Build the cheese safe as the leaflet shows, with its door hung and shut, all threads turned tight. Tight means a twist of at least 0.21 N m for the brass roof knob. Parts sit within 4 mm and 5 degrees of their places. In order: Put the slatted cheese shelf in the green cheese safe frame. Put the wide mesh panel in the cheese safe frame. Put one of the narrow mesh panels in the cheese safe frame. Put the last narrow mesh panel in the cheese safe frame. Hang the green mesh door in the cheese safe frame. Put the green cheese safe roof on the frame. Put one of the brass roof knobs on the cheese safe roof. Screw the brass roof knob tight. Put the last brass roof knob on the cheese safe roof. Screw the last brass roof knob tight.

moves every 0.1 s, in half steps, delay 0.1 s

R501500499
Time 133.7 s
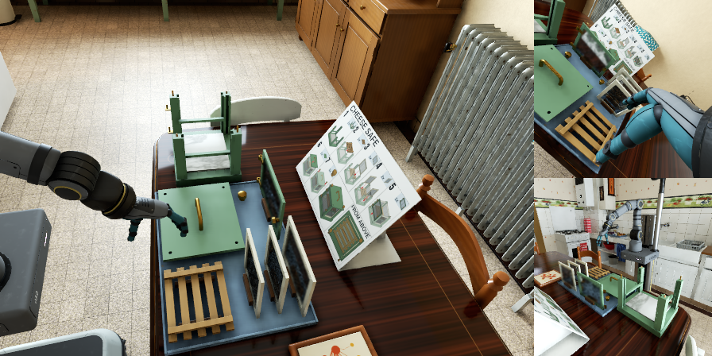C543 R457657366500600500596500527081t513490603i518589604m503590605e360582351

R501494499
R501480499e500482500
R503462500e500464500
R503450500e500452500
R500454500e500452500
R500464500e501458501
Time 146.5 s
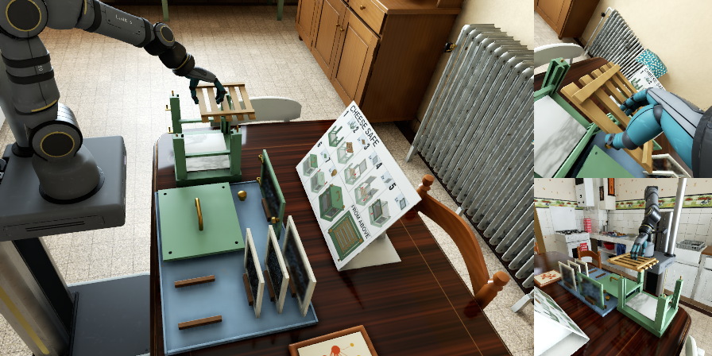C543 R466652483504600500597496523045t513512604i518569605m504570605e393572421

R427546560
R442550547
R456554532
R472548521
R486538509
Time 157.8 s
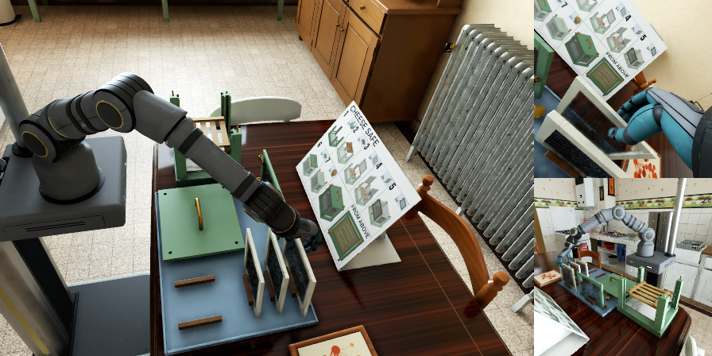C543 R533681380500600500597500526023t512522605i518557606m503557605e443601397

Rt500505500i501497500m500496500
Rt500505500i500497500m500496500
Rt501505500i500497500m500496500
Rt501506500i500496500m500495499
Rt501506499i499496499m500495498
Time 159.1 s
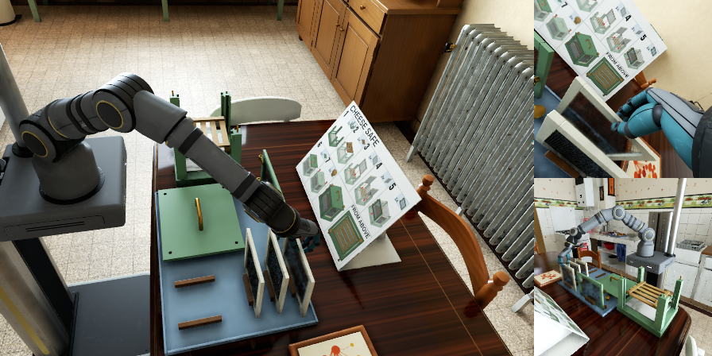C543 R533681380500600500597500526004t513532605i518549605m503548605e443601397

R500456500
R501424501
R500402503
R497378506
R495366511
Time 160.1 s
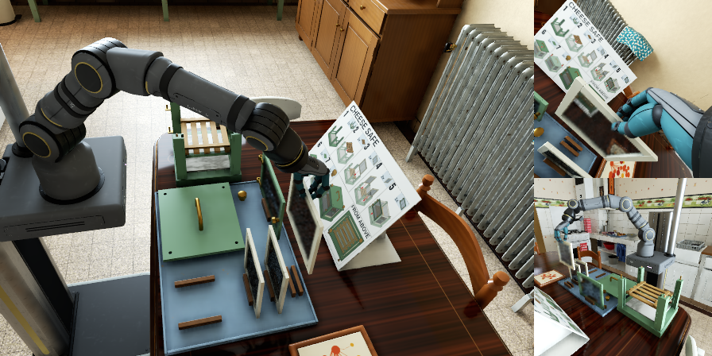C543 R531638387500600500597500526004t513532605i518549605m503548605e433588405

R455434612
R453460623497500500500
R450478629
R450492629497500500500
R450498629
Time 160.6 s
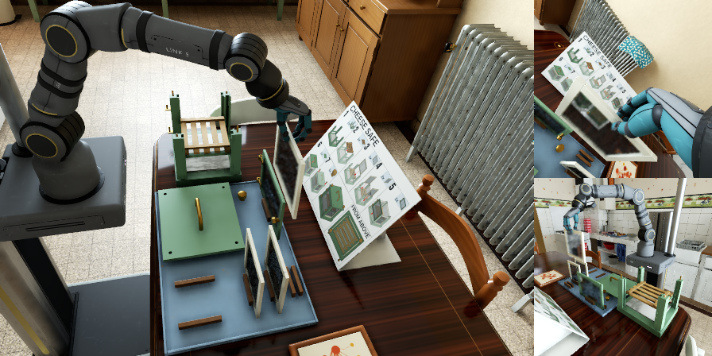C543 R521624413501600497597500526004t513532605i518549605m503548605e418577416

R452500627
R453500626499502501500
R453500623497502500500
R454500622
R453502620
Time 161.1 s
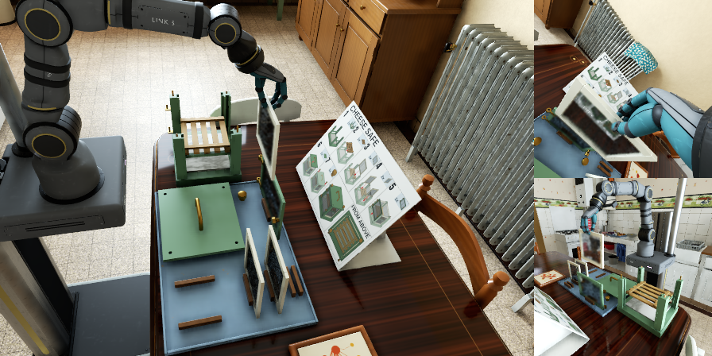C543 R509624442501600495597500525004t513532605i518549605m503548605e407573421

R454502619499500501500
R455502617
R457502616499500499500
R457504613499500499500
R458504612
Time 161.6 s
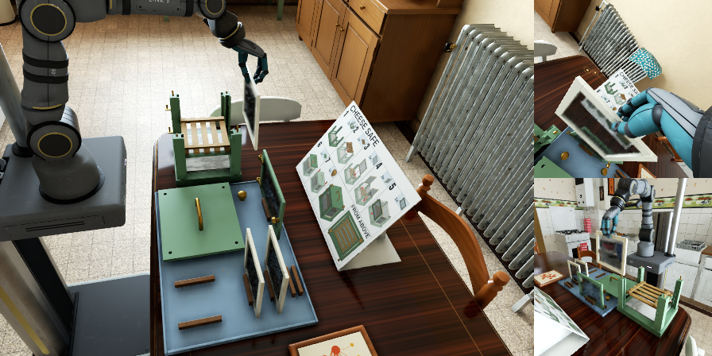C543 R498624470501600494597501525004t513532605i518549605m503548605e405573424

R458504609
R459506607499500499500
R462510602
R465514593497500500500
R474520569
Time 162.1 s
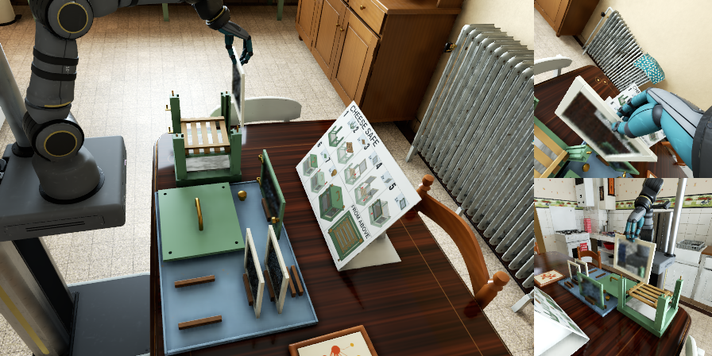C543 R488626496502600492597500524004t513532605i518549605m503548605e409576433

R483524544500500500500
R493522519
R497516506
hold
hold
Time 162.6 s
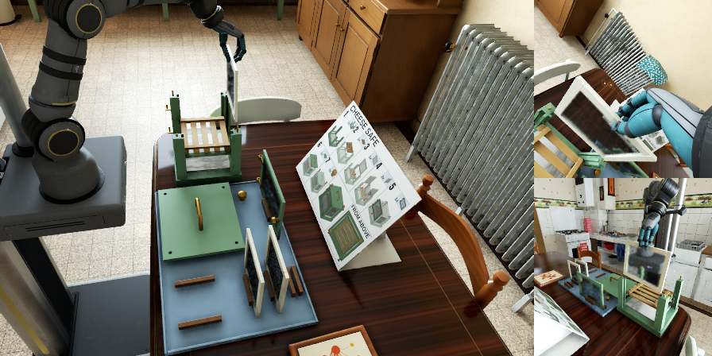C543 R484631506502600492597500524004t513532605i518549605m503548605e412578438

hold
hold
hold
R501500496
R503500494
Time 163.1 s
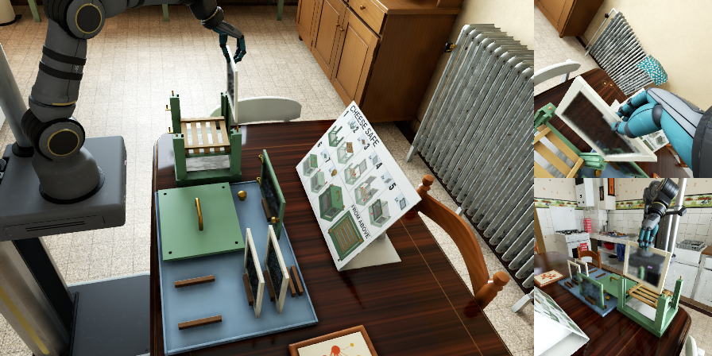C543 R484631506502600492597500524004t513532605i518549605m503548605e412578438

hold
R503498497
hold
hold
R500506500
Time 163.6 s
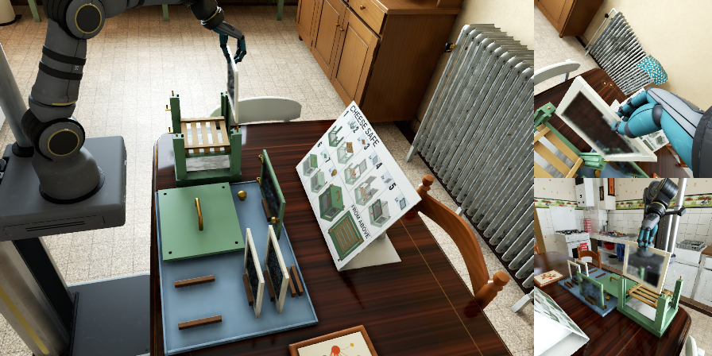C543 R484631506502600492597500524004t513532605i518549605m503548605e412578438

R500512500500498500500
R500516500
R500516500500498500500
R501514501
R500516503501500501500
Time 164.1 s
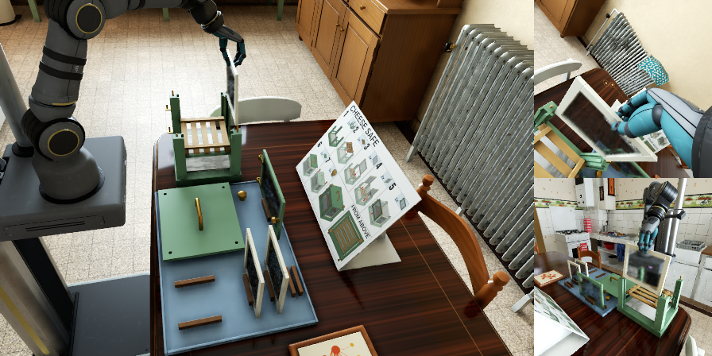C543 R484634507502600492597500525004t513532605i518549605m503548605e412578438

R501516499504500501500
R501516493506500503500
R504512490507500501500
R504510490
hold
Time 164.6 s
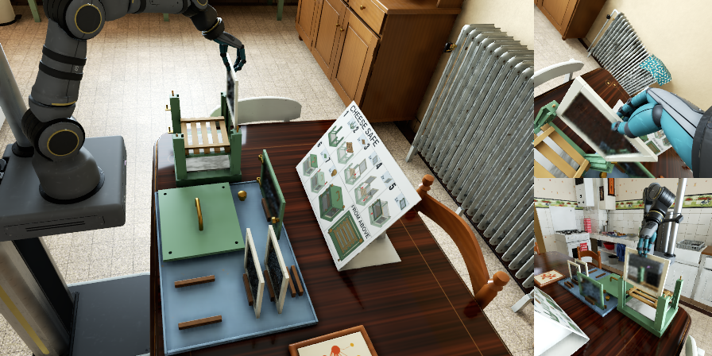C543 R484638506501600495597500525004t513532605i518549605m503548605e412578437

hold
hold
R503512491504500501500
R504530487509498503500
R505558486509498503500
R505578489506500503500
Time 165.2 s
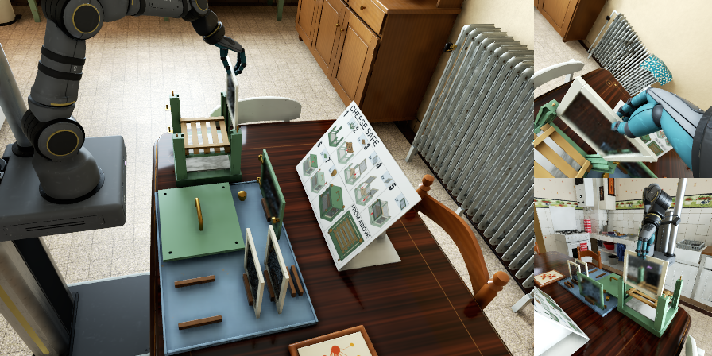C543 R484641505500600498597500526004t513532605i518549605m503548605e411577436

R504596493503500503500
R501606496
R500604497
R501596499
R501576499
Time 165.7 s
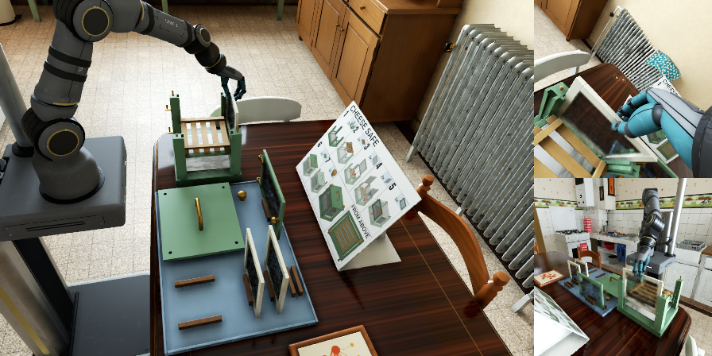C543 R485663504498600500597501526004t513532605i518549605m503548605e415580440

R500556500
R500532497
R500518497
hold
R501502499
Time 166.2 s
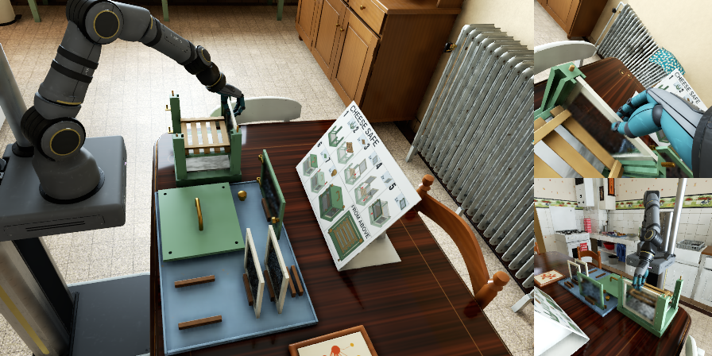C543 R485675504499600500596501526004t513532605i518549605m503548605e418583445

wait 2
Rt499501499i500498499m500498499
Rt501500500i500499500m500499500
Rt500499500i500501500m500501500
R501496499t500499500i500502500m500502500
R501482499t500499500i500503500m500503500
R501464496t500498500i500503500m500503500
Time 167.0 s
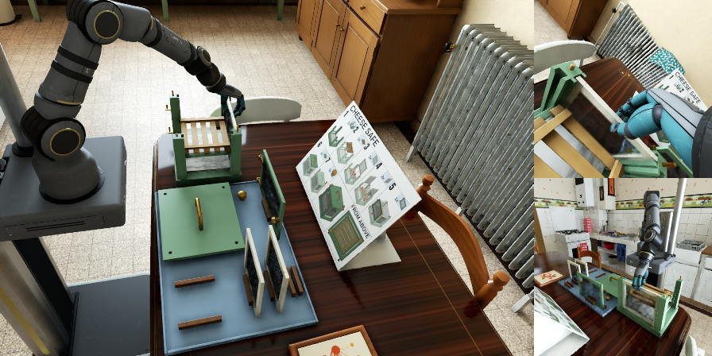C543 R485675504499600500597501526008t513530605i518550605m503550605e418584445

R504446479t500492499i500507500m500507500
R508438453i500505500m500505500
R513442416
R519452386
R523466368
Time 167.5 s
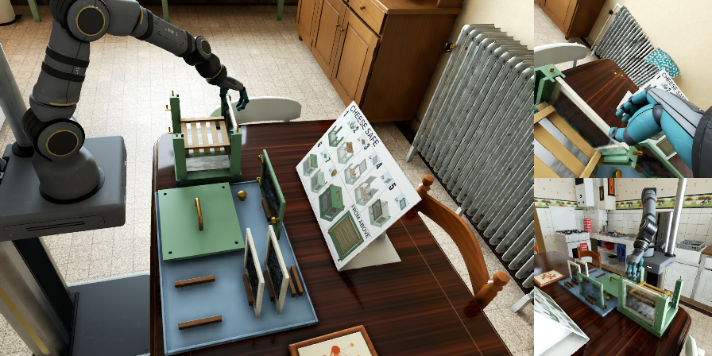C543 R487663493499600501596501526022t513522604i518557605m503556605e414579437

R523476362
R524486361
R524490361
R524492361
R524494361
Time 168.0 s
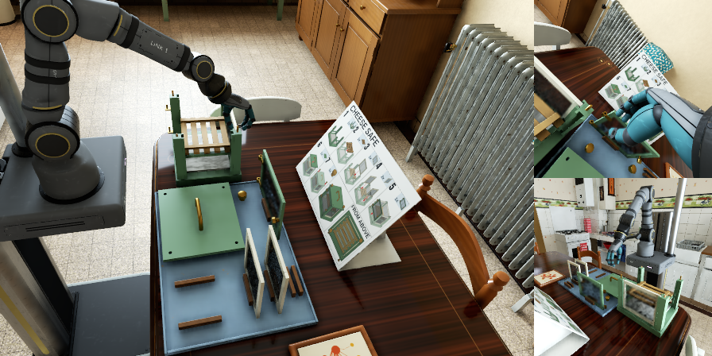C543 R492659465499600501597501526022t513522604i518557605m503556605e406573424

R524496361499500499500
R523498362
R523500365
R521502369
R523504373
